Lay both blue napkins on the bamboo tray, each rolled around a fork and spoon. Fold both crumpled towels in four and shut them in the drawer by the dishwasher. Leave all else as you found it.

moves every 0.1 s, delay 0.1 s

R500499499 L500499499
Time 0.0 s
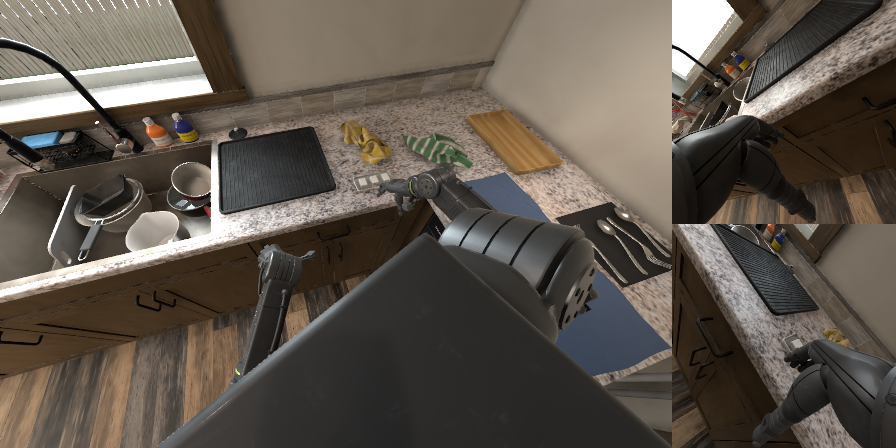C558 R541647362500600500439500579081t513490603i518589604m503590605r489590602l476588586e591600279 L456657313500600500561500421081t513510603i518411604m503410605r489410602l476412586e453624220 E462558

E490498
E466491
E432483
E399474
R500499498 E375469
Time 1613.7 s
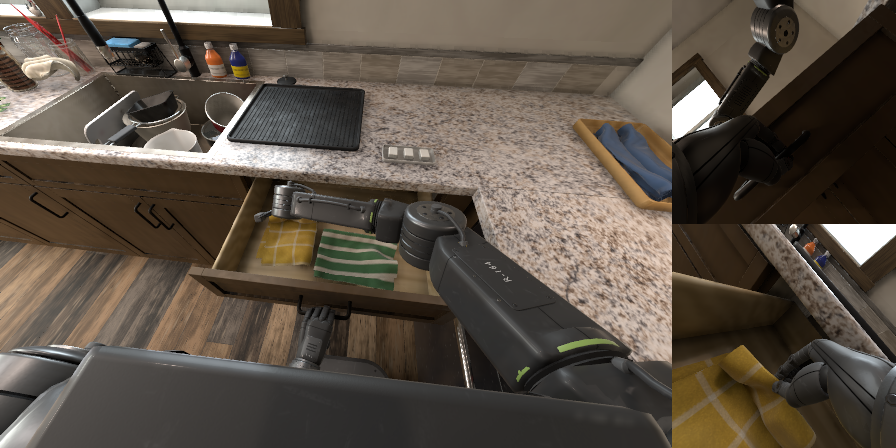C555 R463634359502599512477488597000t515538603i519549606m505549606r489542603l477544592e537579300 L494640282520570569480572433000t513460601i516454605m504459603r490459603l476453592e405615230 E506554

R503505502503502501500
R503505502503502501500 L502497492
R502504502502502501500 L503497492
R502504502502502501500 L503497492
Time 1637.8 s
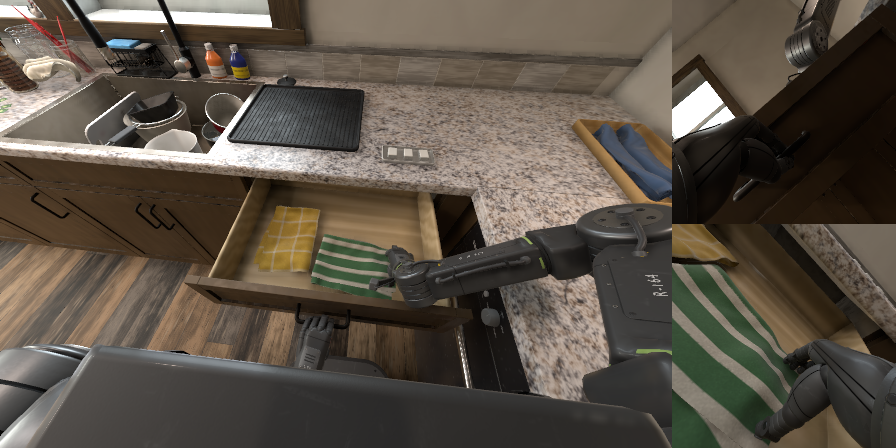C555 R535648316500600506509494599078t513495604i518586605m503586605r489587602l477583588e598567288 L493640278521570569480572433000t513460602i516454605m503461602r490461602l476454592e404613225 E506554

hold
R501495499t500501500i500501500m500502500r500501500l500503498
R501489499m500501500r501500500l500502499
R501481500t500498499i500503499m500503500r500503500l500504498
R501475500t500498501i500501500m501500500r500499500l499502499 Ll500502499
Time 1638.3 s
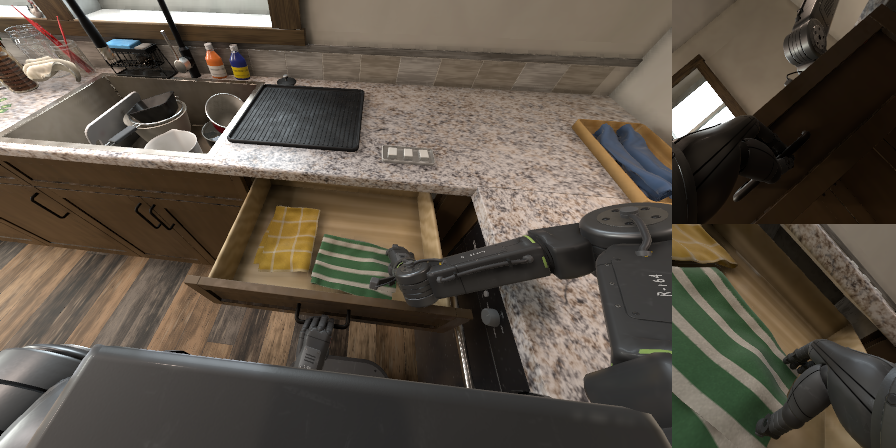C555 R535646316500600506509494599078t513496604i518586605m503587605r490587602l477584588e598566288 L493640278521570569480572433000t513460602i516454605m503461602r490461602l476454592e404613225 E506554

R502471501500500500500t500494500i500503499m500503500r500502500l500503498
R502469502499500500500m500502500l500502499e505477500
R502469503t500497499 Ll501501500
R502470504498500500500r500501500
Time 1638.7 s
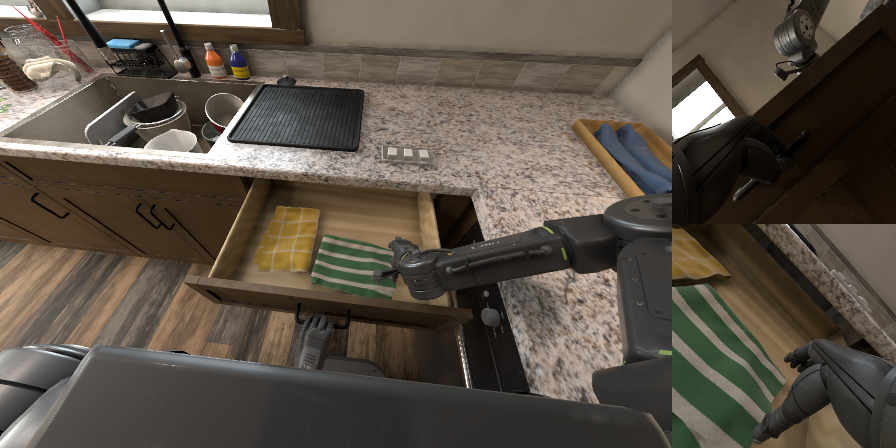C555 R535637317500600506509494599081t513491604i518589604m503589605r490589602l477588586e601561287 L493640278521570569480572433000t513460602i516454605m503461602r490461602l476454592e404613225 E506554

R502472504
R502475505 Ll501502499
R501480504 Lr500501500
R501485503
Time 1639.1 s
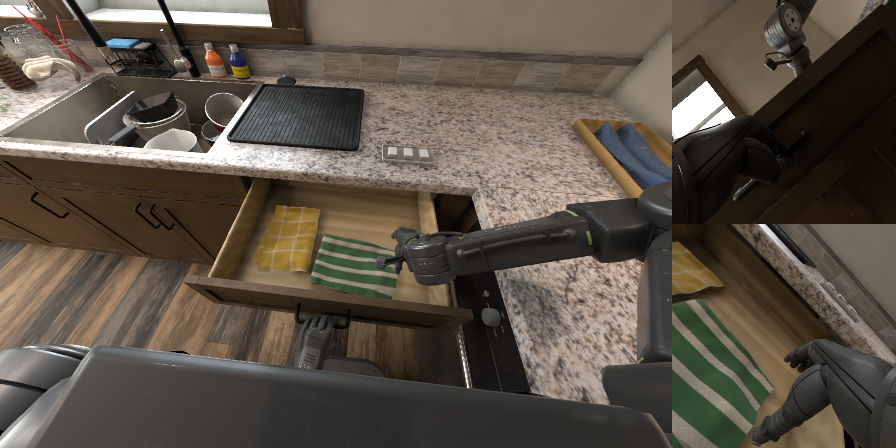C555 R536628319500600504509496600081t513490603i518589604m503590605r490590602l477588586e603553286 L493640278520570569480572433000t513460602i516454605m503461602r490461602l476454592e404613225 E506554

R501491501500500500500 Lr500500501l500501500
Lr500499500
Lr500499500
Ll501502499
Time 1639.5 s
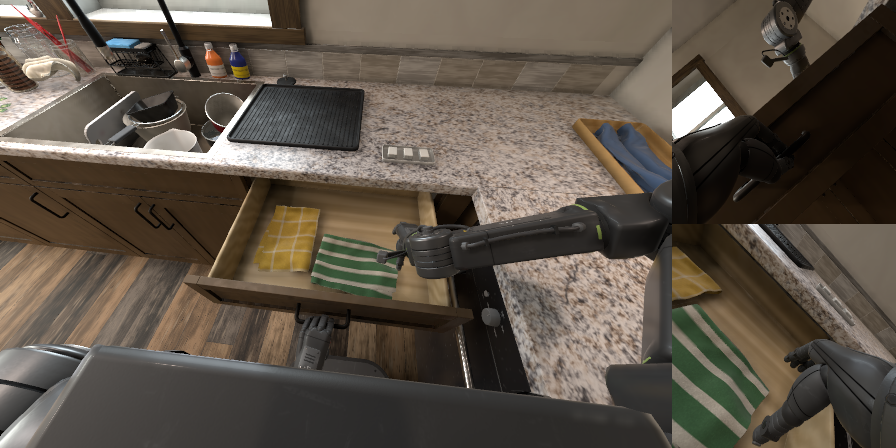C555 R536625320500600504509496600081t513490603i518589604m503590605r490590602l477588586e603551286 L493640278520570569480572433000t513460602i516454605m503461602r489459603l476454592e404613225 E506554

Li500523488r501505497l503502499
hold
Lr501503499l501501500
R501498499 Lr500501500
R501492500
R502485501 L502497496
R503476504501500500500e504483496 L502497498r500501500
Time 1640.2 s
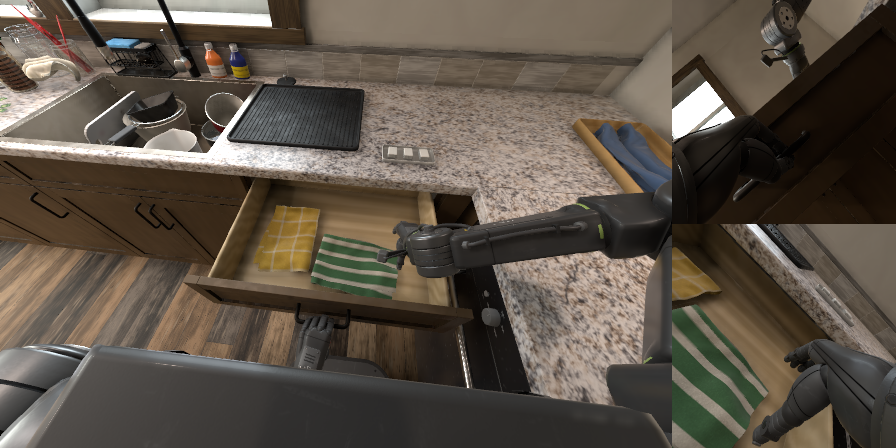C555 R536624320500600504508496600081t513490603i518589604m503590605r490590602l477588586e603551285 L493640278520570569480572433000t513460602i517454605m503461602r489461602l477454592e404613225 E506554

R504469506502500500500e505480494 L503497500
R506465507503500500500e505478492 L503497503500501500500r500499500
R508465508504500499500e507481490 L503497507
R509467510505500499500e508482489 L503497511t508471480i499521490r501501499l501503499
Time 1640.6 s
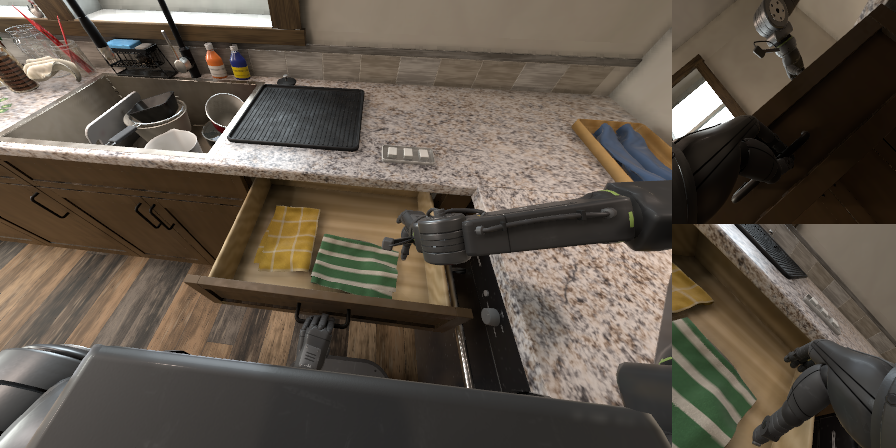C555 R537614323500600506509494599081t513490603i518589604m503590605r490590602l477588586e605545284 L493640279521570569479572433000t513460602i517455605m504461602r489461602l477455592e404614225 E506554

R509468511505500499500e507484489 L503496514r501504498
R509470512505500500500e507485488 L503496517t504473482i499519490l500502499
R510471512506500500500 L503496519t504473483
R513473513507500499500 L503496523
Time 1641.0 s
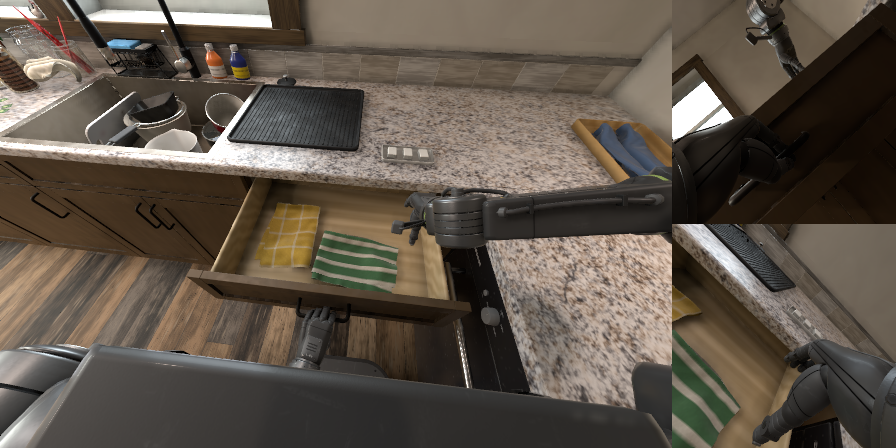C555 R540604327501599512509488599081t513490603i518589604m503590605r490590602l477588586e608539280 L494640283521570569479572434000t513461602i518457605m504462602r490464601l477457591e405614228 E506554

R515474514508501499500 L504496528t505472483
R517475516509501499500 L504496534
R518476516510502499500 L505496538
R519477516510502499500 L505496541
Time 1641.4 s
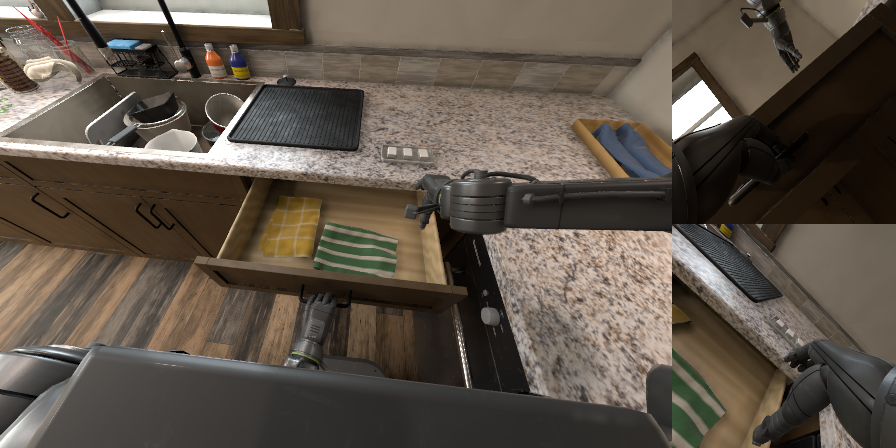C555 R545595332502598521509479597081t513490603i518589604m503590605r490590602l477588586e611537276 L495640293521570569479572434000t513461602i517457605m504462602r490464600l477457591e406616232 E506554

R520478516510502499500 L505496543
R520480515510502499500 L505496543e509505526
R519482514509502499500 L504496543e509505527
R518484512508502499500 L504496542e509504527
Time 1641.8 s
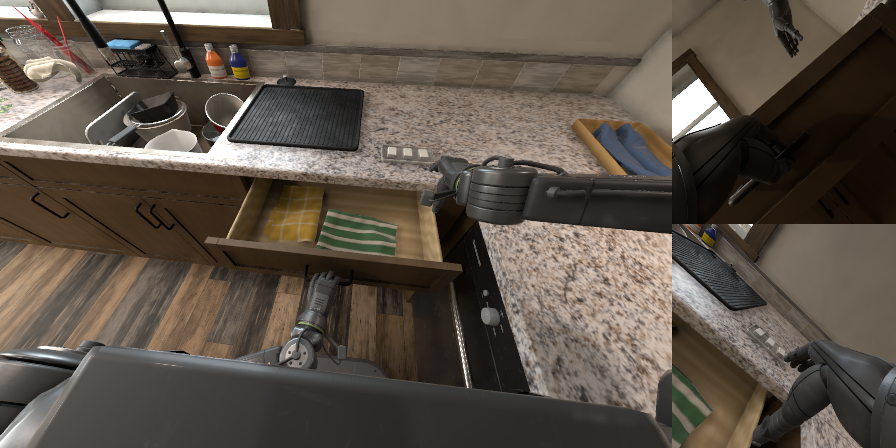C555 R552588338503595532511468594081t513490603i518589604m503590605r490590602l477588586e614537270 L496640306521570569479572434000t513461602i517457605m504462602r490464600l477457591e409618238 E506554

R516486511507501499500 L504496540e509504525
R515487509506501499500 L504496539e509503524
R514488509506501499500 L503496538t506472482e509502524
R514489509506501499500 L503496538e509501524
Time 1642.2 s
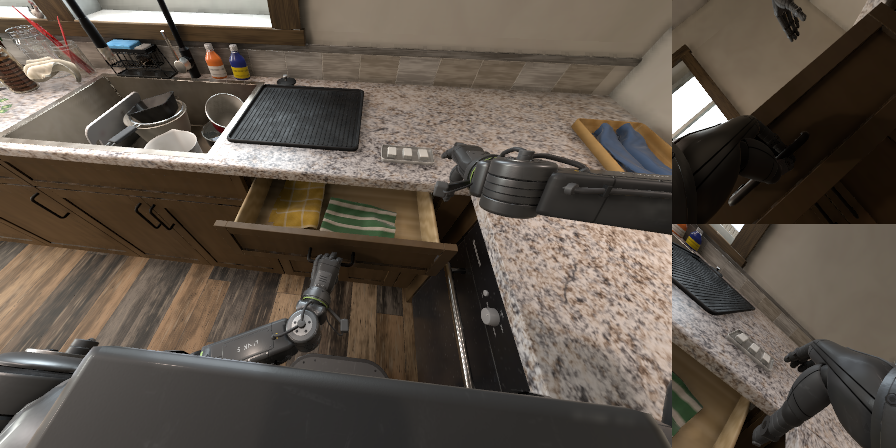C555 R557583342505592539512461591081t513490603i518589604m503590605r490590602l477588586e617537266 L498640319521570569479572434000t513461602i517457605m504462602r490464600l477457591e412620246 E506554

R513489508506501499500 L503496537e510500524
R514490508506501499500 L503496537e510500524
R513490507505501499500 L503496537e510499525
R513491507505501499500 L503496538
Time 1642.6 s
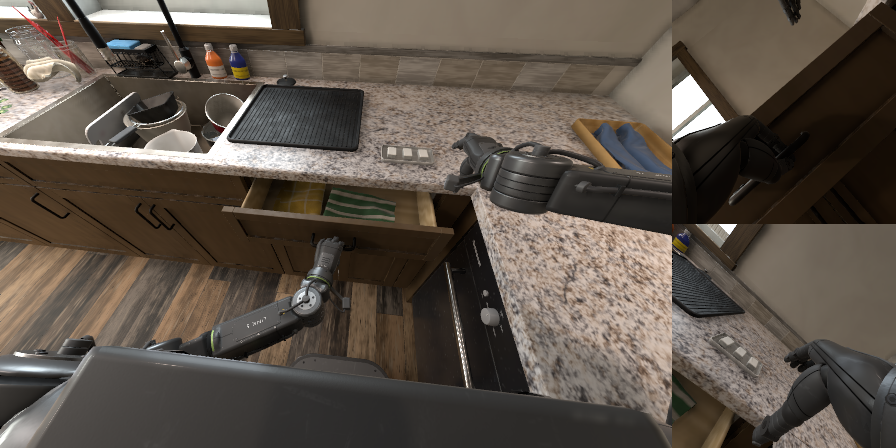C555 R562580345506589545512455588081t513490603i518589604m503590605r490590602l477588586e618538263 L499640331521570569479572434000t513461602i517457605m504462602r490464600l477457591e415620254 E506554

R513491506504502499500 L503496538
R512493506504501499500 L503496538
R511494505504501499500 L503496537
R510495504 L503496535
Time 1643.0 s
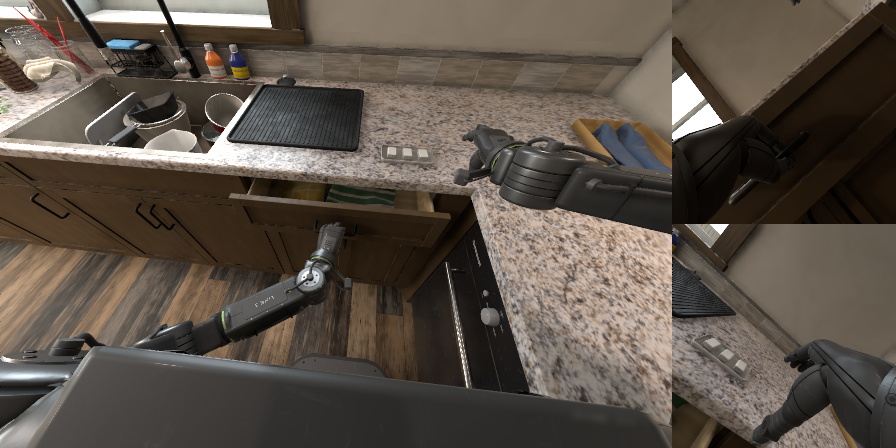C555 R567577348508587549513451586081t513490603i518589604m503590605r490590602l477588586e619538260 L500640343521570569479572434000t513461602i517456605m504462602r490464600l477457591e419620261 E506554

R510496502503501500500 L502496532
R507497501 L501496525
R505499500 L500496519e505496515
R502499500 L500496511e502496511
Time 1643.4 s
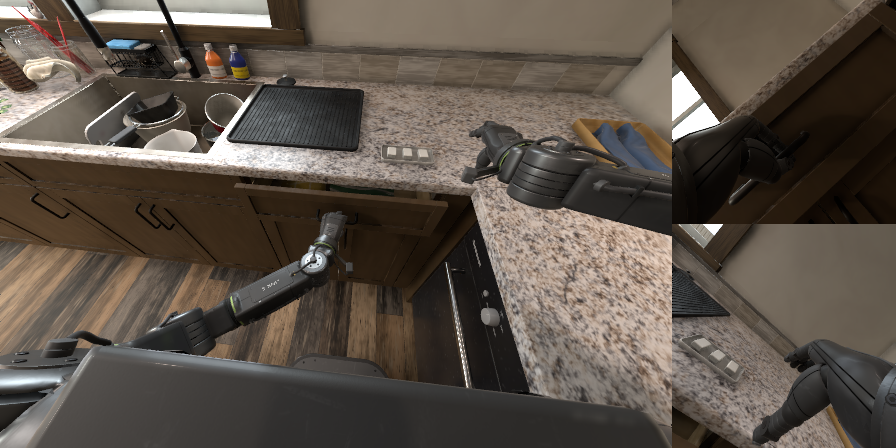C555 R570576349508586551514448584081t513490603i518589604m503590605r490590602l477588586e620540258 L501640353521570569479572434000t513460602i517456605m504462602r490464600l477457591e423619267 E506554

L499496506
hold
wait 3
R498499499
R497499500
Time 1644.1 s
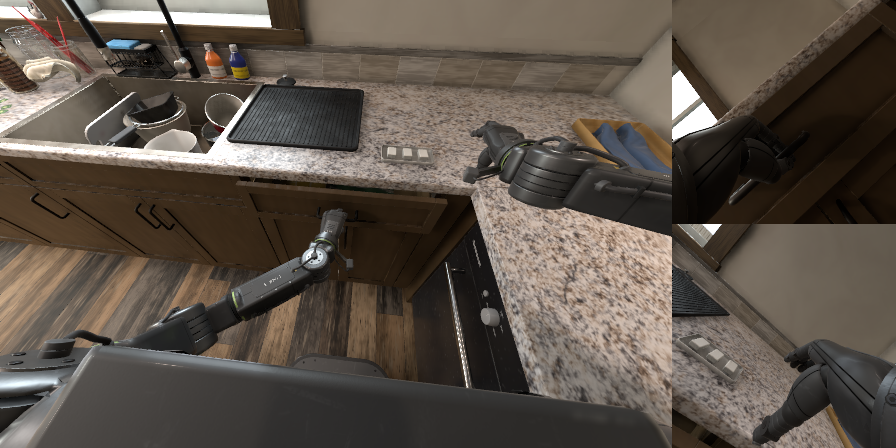C555 R571576349508585551514448584081t513490603i518589604m503590605r490590602l477588586e621540257 L502640354521570569479572434000t513461602i517456605m504462602r490464600l477457591e423619269 E506554

hold
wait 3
L498496502
L499496503
L499496504
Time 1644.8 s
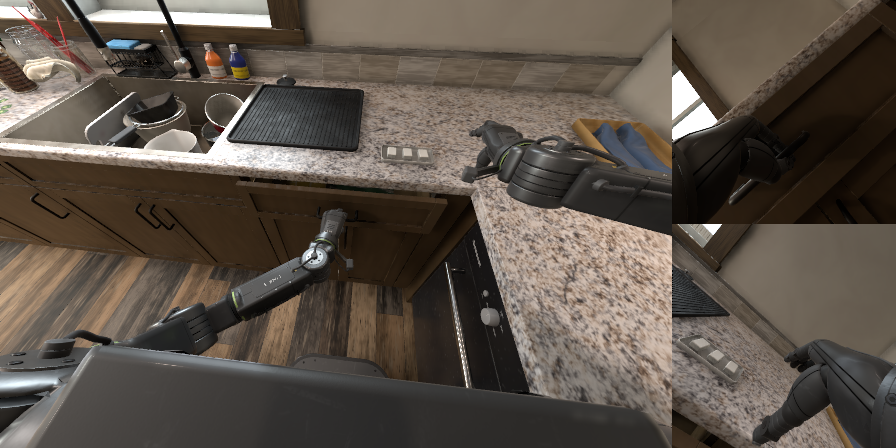C555 R570576349508585551514448584081t513490603i518589604m503590605r490590602l477588586e620540258 L502640354521570569479572434000t513461602i517456605m504462602r490464600l477457591e423619269 E506554

L499496505
L499496505
L499496505
L499496504
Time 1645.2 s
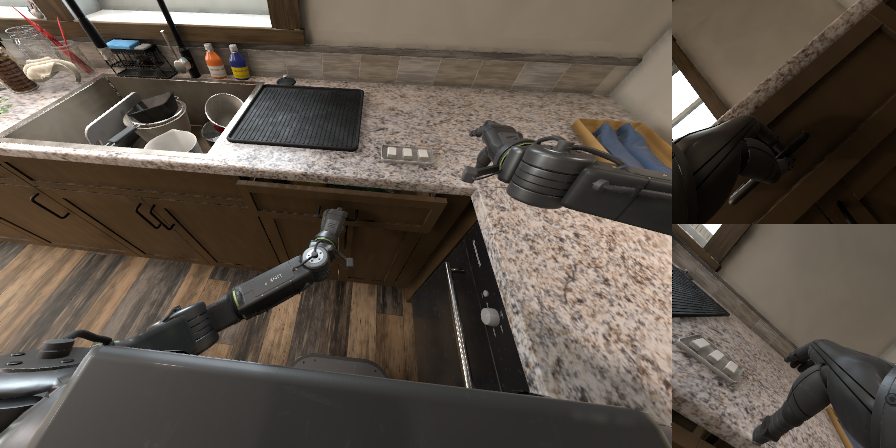C555 R570576349508586551514448584081t513490603i518589604m503590605r490590602l477588586e620540258 L502640355521570569479572434000t513460602i517456605m504462602r490464600l477457591e424619269 E506554

L499496504t506472482
L499496504
L499496505
hold
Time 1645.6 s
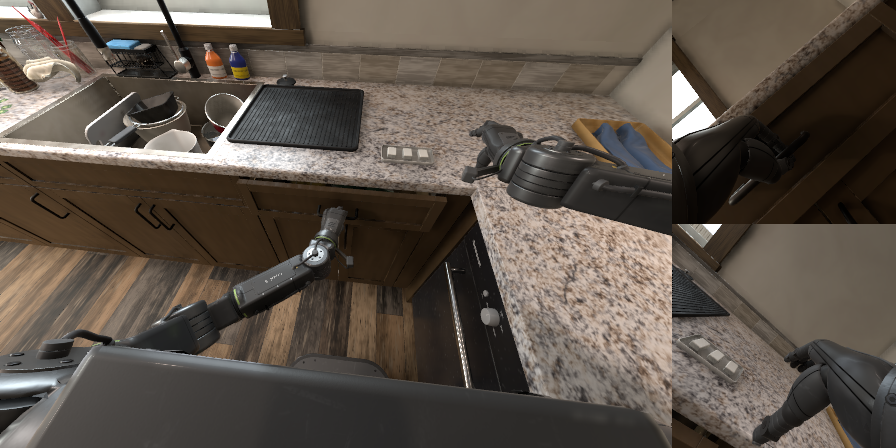C555 R570576349508585551514448584081t513490603i518589604m503590605r490590602l477588586e620540258 L502640356521570569479572434000t513460602i517456605m504462602r490464600l477457591e424618270 E506554

L499496504
L499496504
L499496505
L499496505
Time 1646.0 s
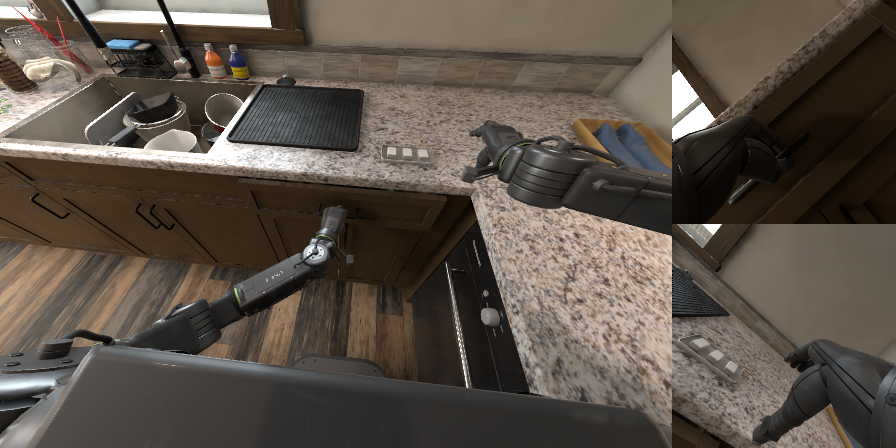C555 R570576349508586551514448584081t513490603i518589604m503590605r490590602l477588586e620540258 L502640357521570569479572434000t513461602i517456605m504462602r490464600l477457591e425618270 E506554

hold
L498495504
L498495504
L499495505
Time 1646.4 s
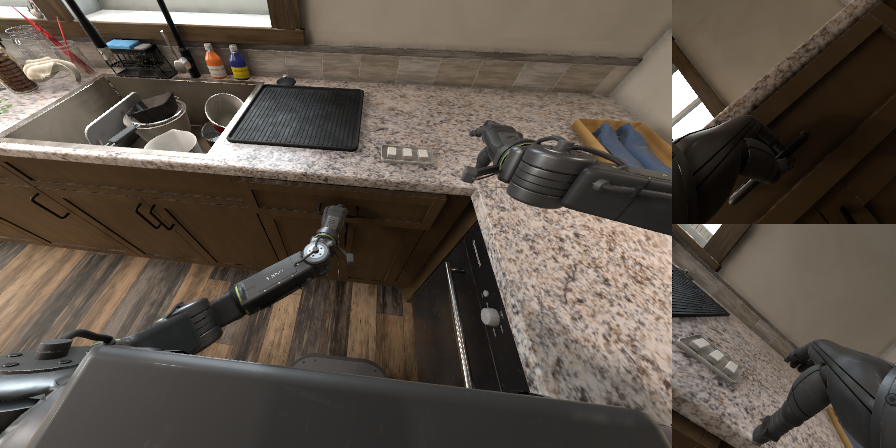C555 R570576349508586551514448584081t513490603i518589604m503590605r490590602l477588586e620540258 L502640358521570569479572434000t513461602i517456605m504462602r490464600l477457591e425618271 E506554

L499496505
L499495505
L499495505
hold
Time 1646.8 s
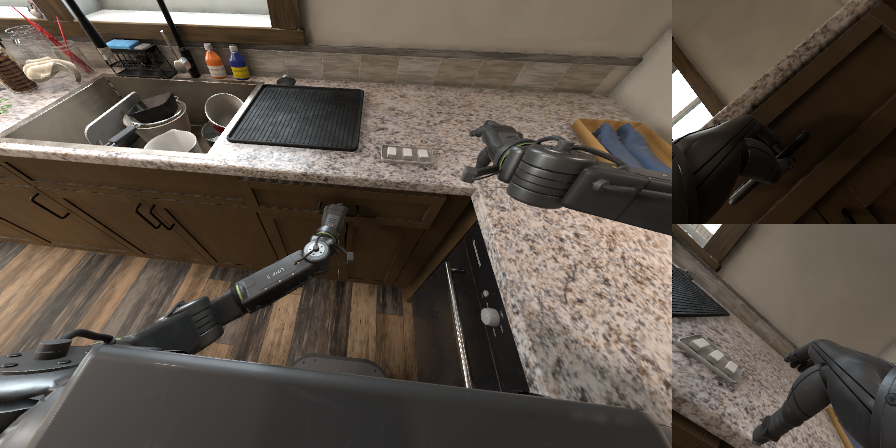C555 R570576349508586551514448584081t513490603i518589604m503590605r490590602l477588586e620540258 L502640360521570569479572434000t513461602i517456605m504462602r490464600l477457591e426618272 E506554

L499496504t507472482
L498495504
R499499498 L499495504
L499495505i498519490
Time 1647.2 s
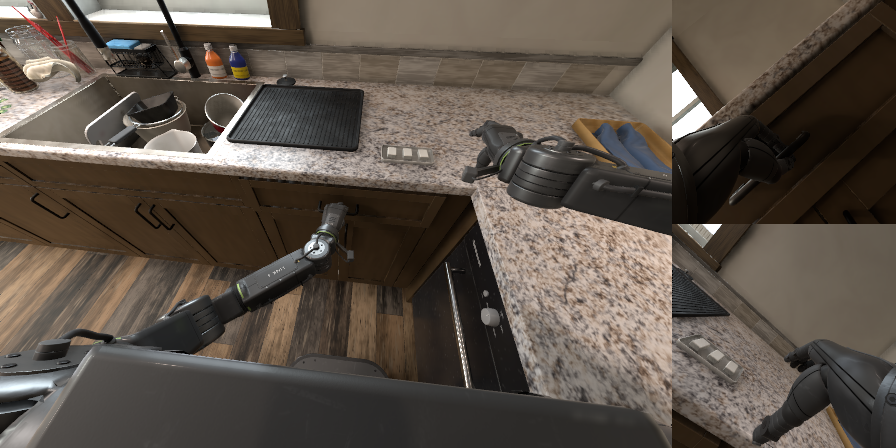C555 R570576349508586551514448584081t513490603i518589604m503590605r490590602l477588586e620540257 L502640361521570569479572434000t514461602i518456605m504462602r490464600l477457591e426618272 E506554

hold
L499495504
L499495504
L499495504i497519490
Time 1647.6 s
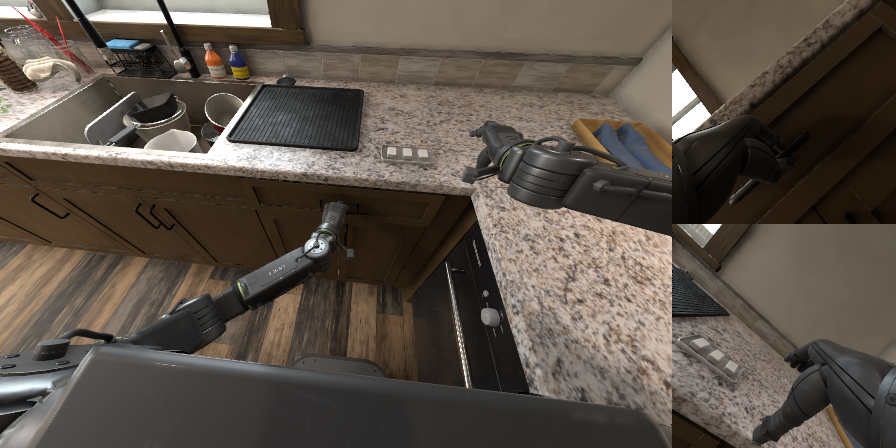C555 R570576349508586551514448584081t513490603i518589604m503590605r490590602l477588586e620540257 L502640362521570569479572434000t514461602i519457605m504462601r490464600l477457591e426618273 E506554

L499495505
hold
L499495505
L499495504
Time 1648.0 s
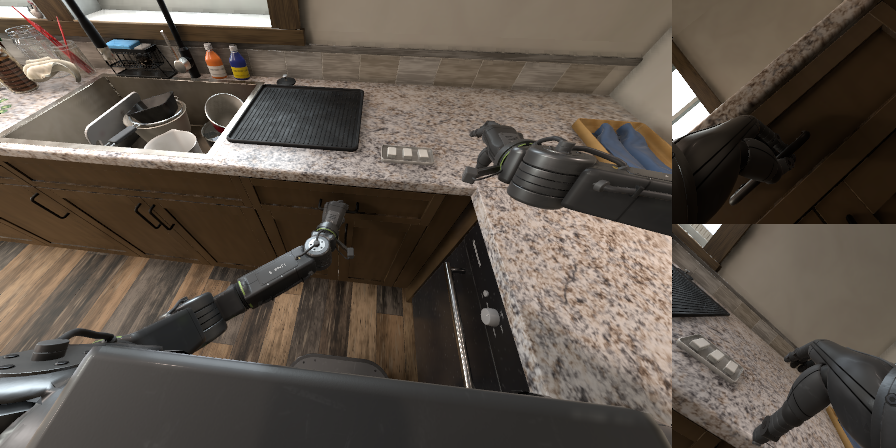C555 R570576349508586551514448584081t513490603i518589604m503590605r490590602l477588586e620540257 L502640363521570569479572434000t514461602i518456605m504462601r490464600l477457591e427618273 E506554

L499495504
L499495504
L499495504
L499495505
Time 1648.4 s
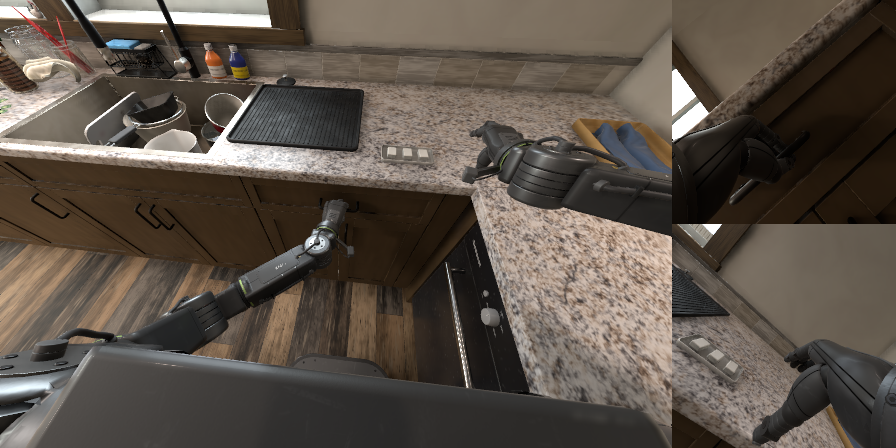C555 R570576349508586551514448584081t513490603i518589604m503590605r490590602l477588586e620540257 L503640364521570569479572434000t514461602i518456605m504462601r490464600l477457591e427617274 E506554

hold
L499495504
L499495505500499500500
Lt503472483
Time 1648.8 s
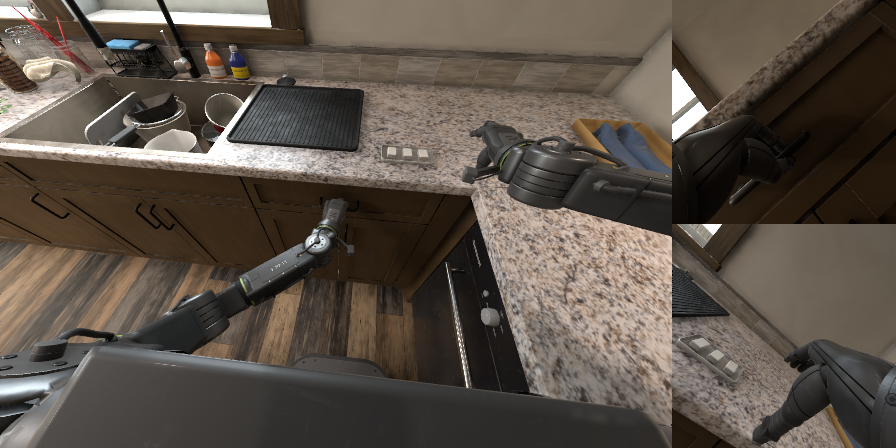C555 R570576349508585551514448584081t513490603i518589604m503590605r490590602l477588586e620540257 L503640365521570569479572434000t514461602i518457605m504462601r490464600l477457591e428617274 E506554

L499495506
L499495507
L499500500t504471482
hold
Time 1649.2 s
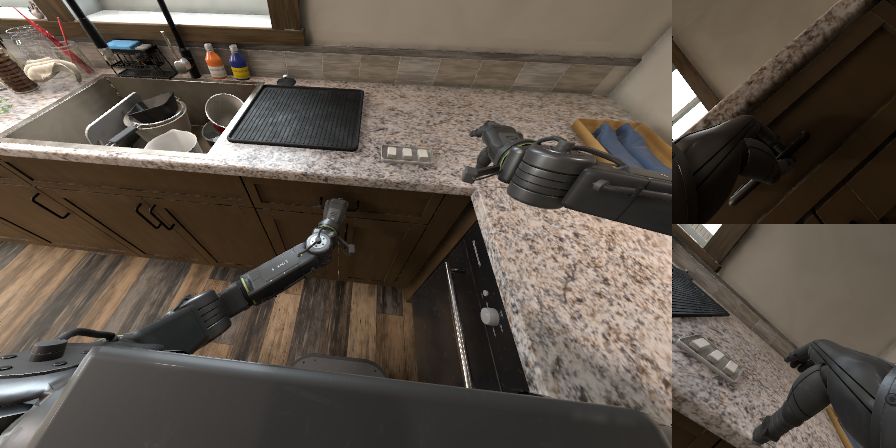C555 R570576349508585551514448584081t513490603i518589604m503590605r490590602l477588586e620540258 L503640366521569569480572434000t513462602i518458605m504463601r490464600l477457591e429617275 E506554

L499499499
Lt505473483
hold
hold
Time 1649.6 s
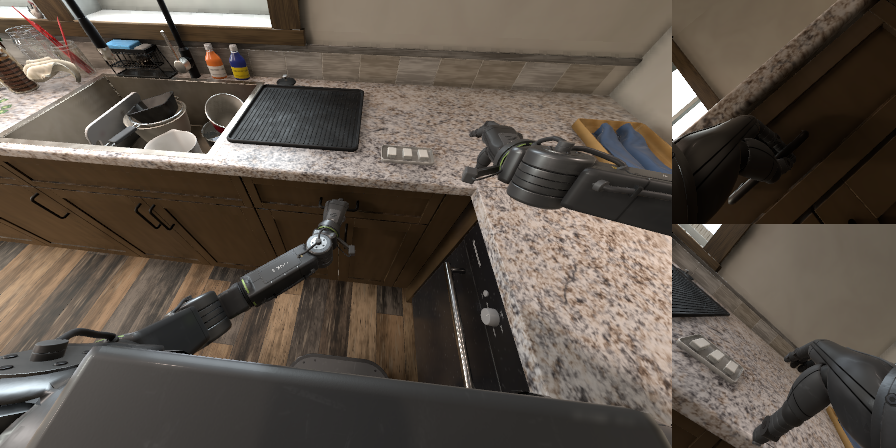C555 R570576349508586551514448584081t513490603i518589604m503590605r490590602l477588586e620540258 L503641365520569569480572434000t513460602i518457605m504462602r490464600l477457591e429618274 E506554

L499499499500500500500
hold
Lt505474484
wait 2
L499499499500500500500
hold
Lt504476484i498519490
hold
Li499518490
Lt504478484
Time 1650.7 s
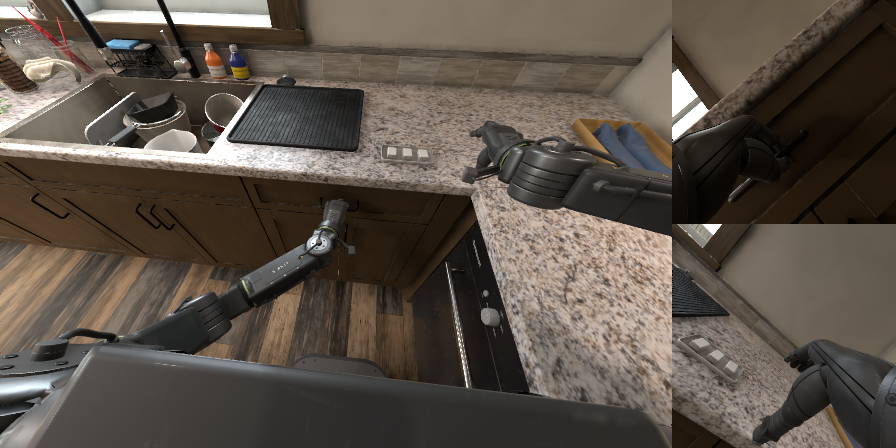C555 R570576349508586551514448584081t513490603i518589604m503590605r490590602l477588586e620540257 L503641365520569569480572434000t512459601i516455605m504461602r490464600l477457591e429618274 E506554

hold
Lt504479484m500502499
Lt502486490i502513495m500501500
L499497500t499499496i502500501m499500500
L499497500499501500500t498506499i501493503m499498501r500499500l500499500
L499497499m499497501r500498500l500498500
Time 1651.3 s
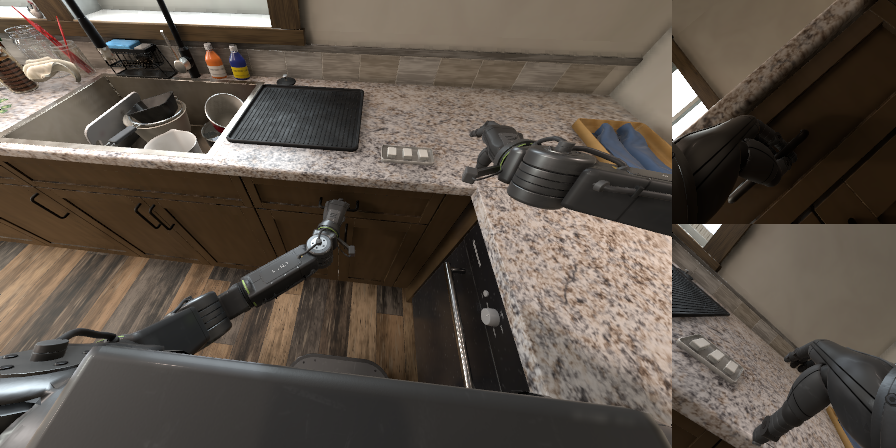C555 R570576349508586551514448584081t513490603i518589604m503590605r490590602l477588586e620540257 L503641365520569569480572434000t513459599i522457605m503462601r490464600l477457591e429618274 E506554

Lt497504500
L499498498t497509502i499493501m500491502r500493500l500492500
Lt498511502i499496499m500491502r500489501l499492501
L499498498t500516503i499492499m500487502r499482502l500490501
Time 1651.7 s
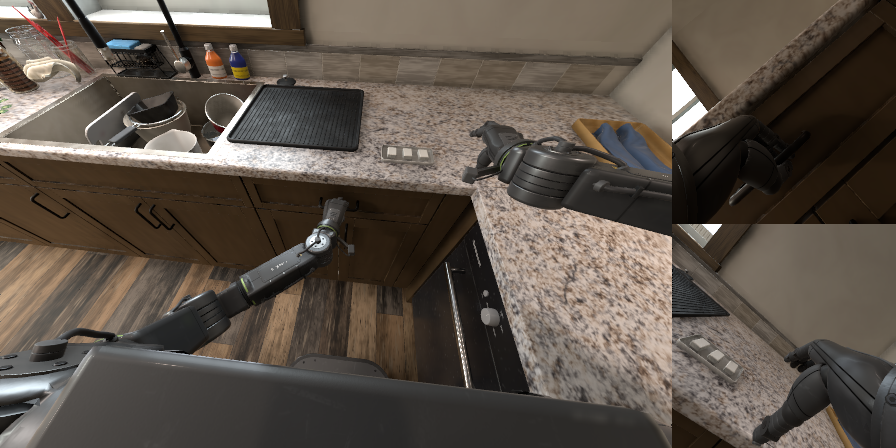C555 R570576349508585551514448584081t513490603i518589604m503590605r490590602l477588586e621540257 L503640365521570569479572433000t511465599i519448608m502458603r490462600l477455591e428617275 E506554

L498496496t501507503i500498499m501493502r499489502
L496489489t501508502i500494499m501491501r499489501l500492500
L493482481t501502502i500499499m501496501r500495500l500495500
L492475475t501505501i500495499m500493500r500493500l500493500
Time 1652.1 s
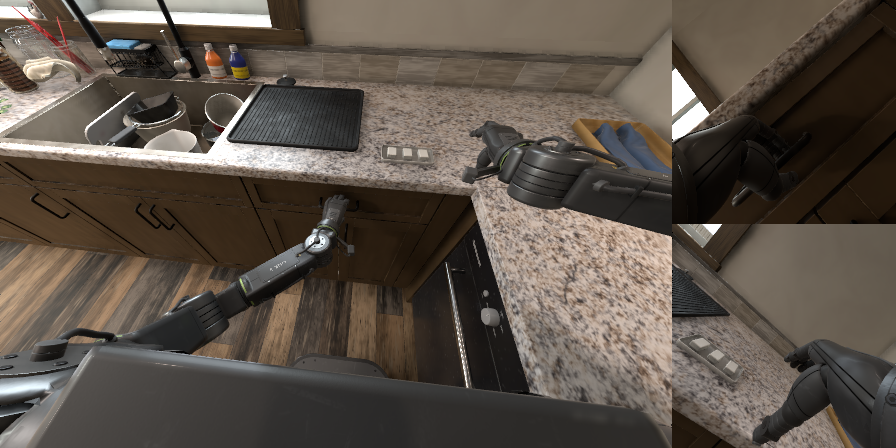C555 R570576349508586551514448584081t513490603i518589604m503590605r490590602l477588586e620540257 L502639364521570568479571433021t511478603i518443607m503446605r489446602l477444592e427617274 E506554

L492473473t501502501i500498500m500497500r500497500l500497500
L493474474t501506501i500494500m500493500r500493500l500493500
L493477476t501503500i500498499m500497500r500497500l500497500e483496495
L493479478t500507500i500493499m500492500r500492500l500493500
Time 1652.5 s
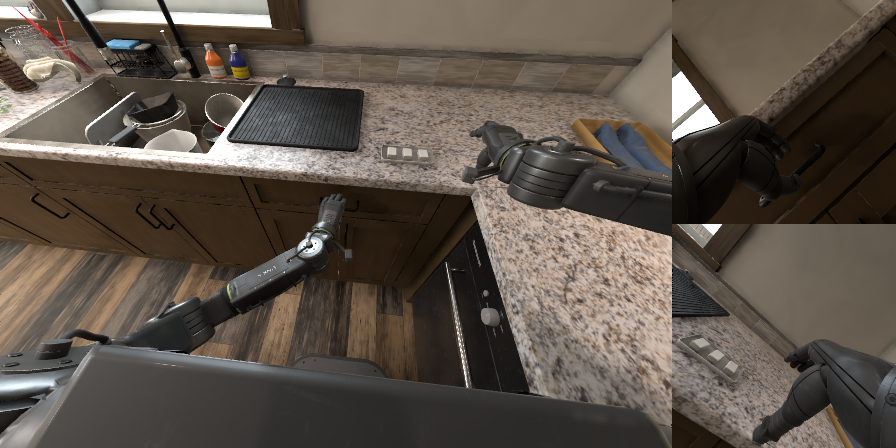C555 R570576349508585551514448584081t513490603i518589604m503590605r490590602l477588586e621540257 L500631356521570568479571433031t512483604i518439606m503440605r489439602l477438592e421617271 E506554

L493480480t500501500i500498499m500498500r500498500l500498500
L493481481t500506500i500494500m500493500r500493500l500493500
L493481482t501502500i500498500m500498500r500498500l500497500
L491482483t501508500i500492500m500492500r500492500l500492499
